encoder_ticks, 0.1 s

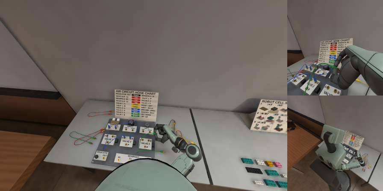R joints 50 -6 118 71 -101 -17, 434 -55 206, 11 76 -63, 97 5 24, 0, tips 23 42 128, 26 67 131, 8 54 75, -13 52 67. Torso joints 755. Base. Head 3 44. Camera 112 4 889, 72 4 -70, 5 -100 0
2612,1985,3395,2859,900,1850,0,23,42,128,26,67,131,8,54,75,-13,52,67,755,0,0,2048,2082,2550

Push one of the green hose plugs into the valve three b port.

2560,1988,3308,2828,915,1894,0,25,61,119,28,49,118,8,54,75,-13,52,68,755,0,0,2048,2083,2550
